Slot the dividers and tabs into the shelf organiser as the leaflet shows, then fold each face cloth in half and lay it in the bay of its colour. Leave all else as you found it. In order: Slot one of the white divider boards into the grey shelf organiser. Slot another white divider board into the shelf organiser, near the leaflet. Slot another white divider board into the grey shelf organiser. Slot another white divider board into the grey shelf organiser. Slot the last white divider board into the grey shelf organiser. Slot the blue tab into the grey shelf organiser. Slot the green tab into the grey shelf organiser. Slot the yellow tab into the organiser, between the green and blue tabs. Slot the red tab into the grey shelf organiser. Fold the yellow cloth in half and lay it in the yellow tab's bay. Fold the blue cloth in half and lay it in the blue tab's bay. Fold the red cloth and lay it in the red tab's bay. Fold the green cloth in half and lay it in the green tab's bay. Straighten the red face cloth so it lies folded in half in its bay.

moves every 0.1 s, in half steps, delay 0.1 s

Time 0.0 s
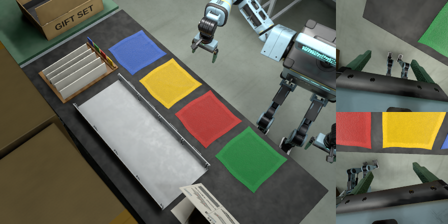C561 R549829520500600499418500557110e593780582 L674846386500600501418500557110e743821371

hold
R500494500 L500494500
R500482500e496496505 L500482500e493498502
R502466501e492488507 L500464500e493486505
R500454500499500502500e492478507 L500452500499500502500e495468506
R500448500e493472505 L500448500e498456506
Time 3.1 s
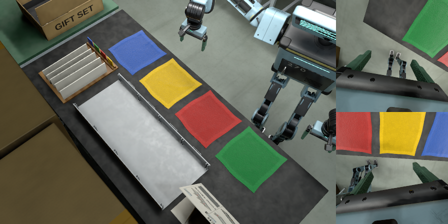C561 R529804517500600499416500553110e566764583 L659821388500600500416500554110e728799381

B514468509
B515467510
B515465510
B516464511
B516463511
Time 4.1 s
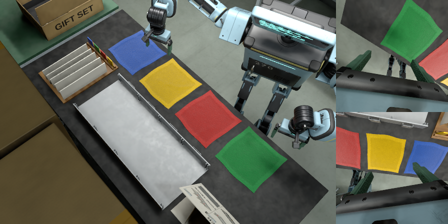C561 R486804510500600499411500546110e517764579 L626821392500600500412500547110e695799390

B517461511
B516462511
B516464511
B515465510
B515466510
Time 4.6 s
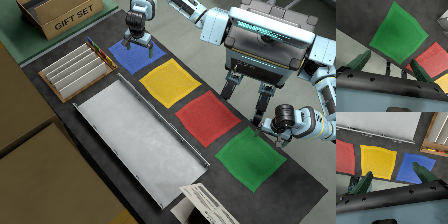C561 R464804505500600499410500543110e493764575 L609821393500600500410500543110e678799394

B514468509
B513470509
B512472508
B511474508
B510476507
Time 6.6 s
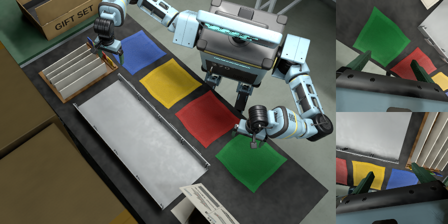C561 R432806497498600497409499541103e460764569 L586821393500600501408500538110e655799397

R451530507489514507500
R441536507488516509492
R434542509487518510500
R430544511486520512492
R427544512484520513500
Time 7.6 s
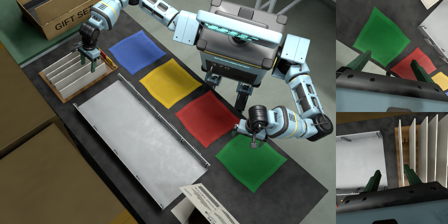C561 R396829503475594476429499570064e460771573 L586821393500600501408500538110e655799397

R442548505487516510500
R457552499491510505493
R474550495495506503500
R485546493499502502497
R492536494
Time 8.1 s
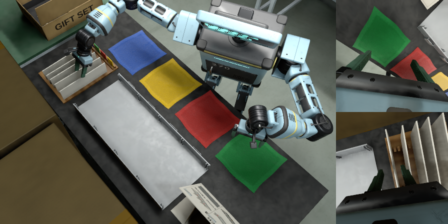C561 R385842503468591472435501576045e457776569 L586821393500600501408500538110e655799397

R494524495
R497512498
hold
hold
hold
R502508504502500501492
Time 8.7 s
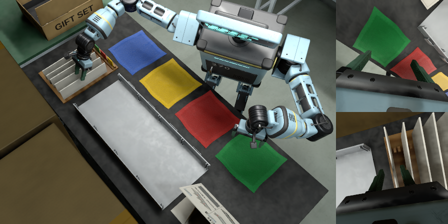C561 R384845503468591472435500576045e456777568 L586821393500600501408500538110e655799397

R502518507502502501487
R499528507
R499534504499500502496
R502540501
R502538501
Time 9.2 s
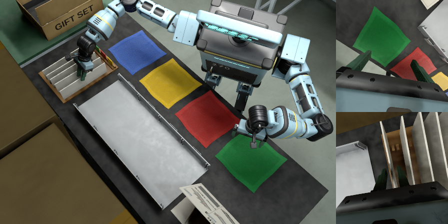C561 R384852504467590473436499577028e455778568 L586821393500600501408500538110e655799397

R500532500
R500522500
R502512501
hold
R500500500
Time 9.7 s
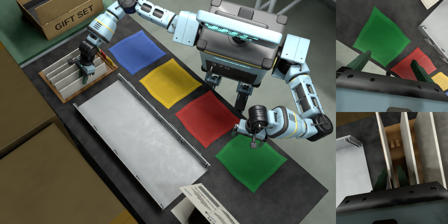C561 R384858504467590473436499577028e454779567 L586821393500600501408500538110e655799397

hold
R498500499500500500472
hold
R500500500
hold
hold
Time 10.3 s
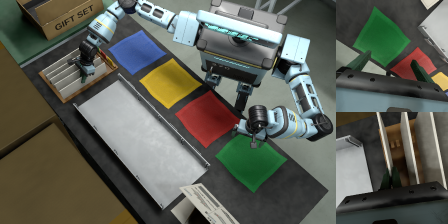C561 R384858504467590473436499577005e454780567 L586821393500600501408500538110e655799397

hold
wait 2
R500494500
R500486500
R500474500
R500468500
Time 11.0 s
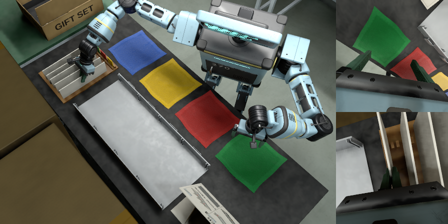C561 R384855504467590473436499577005e455779567 L586821393500600501408500538110e655799397

R501460498
R504452498
R507448498
R509448495
R516456490
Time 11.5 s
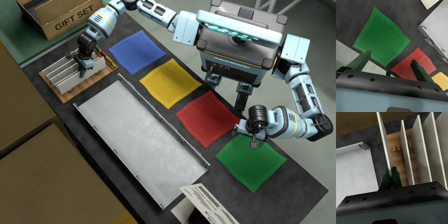C561 R386843504467590473436499577005e457775570 L586821393500600501408500538110e655799397

R524468483501500498500e505496507
R533482478
R539492470
R543500468501500498500
R546500467
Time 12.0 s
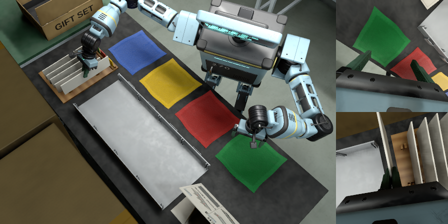C561 R395838497468591474436499577005e458773570 L586821393500600501408500538110e655799397

R543500468500500497500
R538500471
R530506478501500498500
R521510483
R514510486
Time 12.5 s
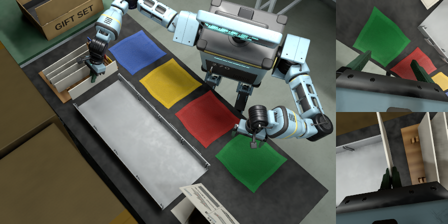C561 R404840490469592475436500577005e457773569 L586821393500600501408500538110e655799397

R509510492
R505506497
hold
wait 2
R501502498
R501506498
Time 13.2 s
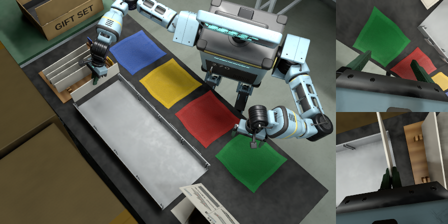C561 R405841488469592474436500577005e456774568 L586821393500600501408500538110e655799397

R501508498
R500508500
R501510498501500498500
R501510498
R500510500
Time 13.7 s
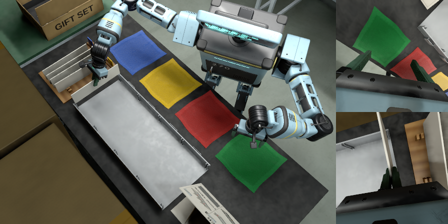C561 R406844488470592475436500577005e456775568 L586821393500600501408500538110e655799397

R502510501
R502510501
R501510498
R500508500
R500506500
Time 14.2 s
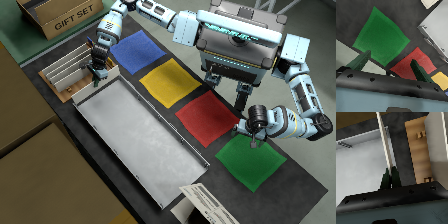C561 R406847488470592475436500577005e455775567 L586821393500600501408500538110e655799397

hold
hold
hold
R500500500
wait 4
R498500499
hold
R498500499
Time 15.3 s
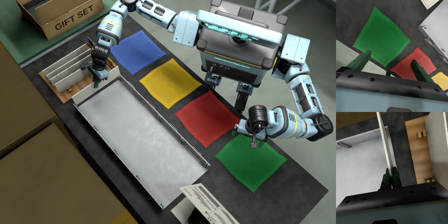C561 R405847488470592475436500577005e455776567 L586821393500600501408500538110e655799397

hold
R498500499
hold
R498500499
hold
R498500499
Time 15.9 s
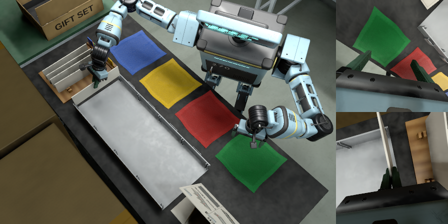C561 R405847488470592475436500577005e455776566 L586821393500600501408500538110e655799397

R497500498
hold
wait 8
R500500500
R500502500499500502500
hold
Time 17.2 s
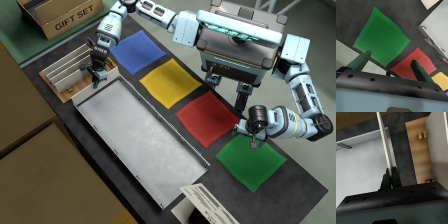C561 R405848487470592475436500577005e455776566 L586821393500600501408500538110e655799397

R502502501499500502500
hold
R503502500499500502500
R501502498
R501504498497500500500
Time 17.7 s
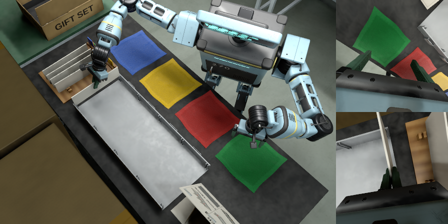C561 R405848487468591474435499576005e455776567 L586821393500600501408500538110e655799397

R503504500497500500500
R503502500499500502500
R501502498
R501504498
R500506500
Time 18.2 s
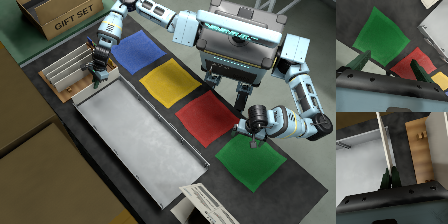C561 R405849488467591473435499576005e455776567 L586821393500600501408500538110e655799397

R500498500
hold
hold
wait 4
R503502500
R503506500
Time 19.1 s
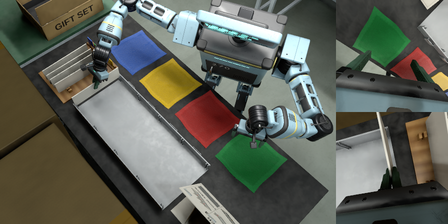C561 R405849488467591473435499576005e455776567 L586821393500600501408500538110e655799397

R500508500
R500510500
R500510500
R501510498
R501510498
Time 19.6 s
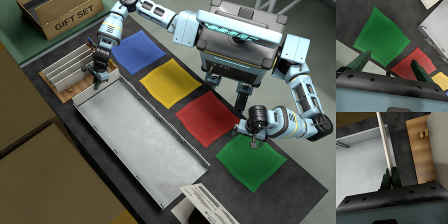C561 R405852488467591473435499576005e455776566 L586821393500600501408500538110e655799397

R503510500
R503510500
R501510498498500499500
R501510498
R501510498
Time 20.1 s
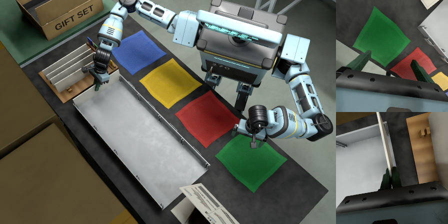C561 R405854488467591473435500576005e454777566 L586821393500600500408500538110e655799397

R501510498
R501510498
R501510498
R501510498
R501510498
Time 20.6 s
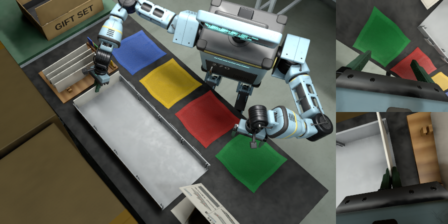C561 R405857488468591473435500576005e454778565 L586821393500600500408500538110e655799397

R501510498
R501510498
R503510500
R503512500
R500500500
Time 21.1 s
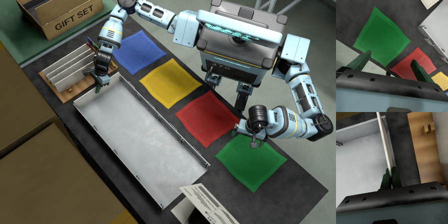C561 R405859488467591473435500576005e454778565 L586821393500600500408500538110e655799397

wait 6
R500502500
hold
R500504500
R500506500
R500508500
R500510500
hold
R500512500
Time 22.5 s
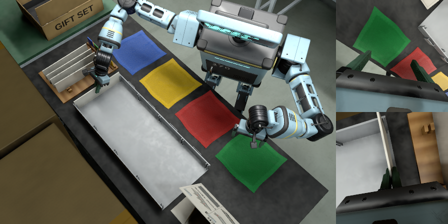C561 R405859488467590473435500576005e454778565 L586821393500600501408500538110e655799397

R500514500
R500516500
R500518500
hold
R500520500
R500522500
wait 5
R500520500
R500518500
R500516500
R500512500
R500508500
R500506500
R500502500
R500500500
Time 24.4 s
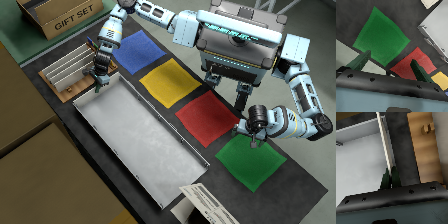C561 R405859488467590472435500576005e454778565 L586821393500600500408500538110e655799397

R500498500
R500496500
hold
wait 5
R500504500
R500506500
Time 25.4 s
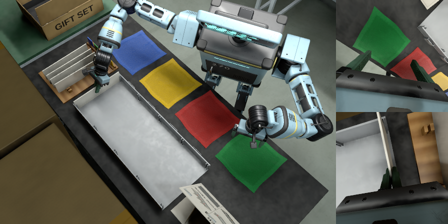C561 R405858488468591473435500576005e454778565 L586821393500600500408500538110e655799397

R500508500
R500510500
R500512500
R500516500
R502518501
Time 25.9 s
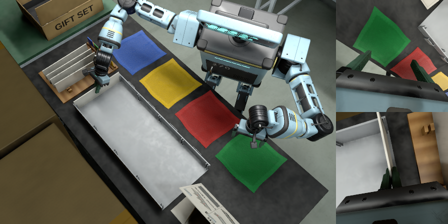C561 R405859488467590472435500576005e453778565 L586821393500600501408500538110e655799397

R502522501
R502524501
R500528500
R502532501
R502534501
hold
R502534501
